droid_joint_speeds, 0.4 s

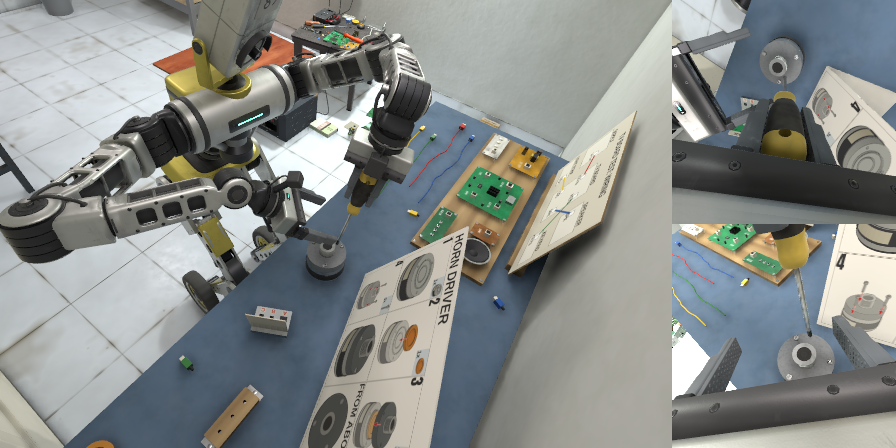R joints 111 58 -100 130 -98 35 26, 420 -50 937, 46 70 -55, 84 -54 1, 100. L joints 123 7 -99 58 -48 96 -7, 470 -13 1024, -8 -22 -97, 87 46 -18, 33. Torso joints 239. Base. Camera 749 -440 1538, -39 51 -77, 71 69 10

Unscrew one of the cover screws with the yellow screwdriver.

[-0.20, 0.16, -0.06, 0.17, -0.56, -0.05, 0.38, 0.05, -0.07, -0.33, 0.16, -0.37, -0.32, 0.25, -1.61, 0.84, 0.000, 0.000, 0.000, 0.000]
